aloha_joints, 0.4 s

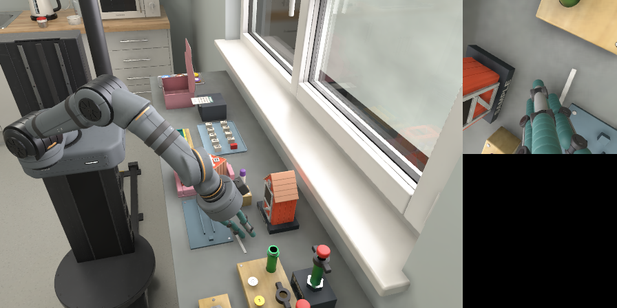R joints -1 -56 53 78 24 38 -45, 445 516 848, -6 46 -89, 91 -34 -24, 20. Torso joints 710. Camera 1037 318 1557, -79 20 -58, 24 97 1
[-0.017, -0.976, 0.918, 1.356, 0.422, 0.661, -0.793, 0.16, 0.710]

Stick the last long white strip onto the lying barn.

[-0.037, -0.958, 0.912, 1.353, 0.394, 0.674, -0.771, 0.16, 0.710]
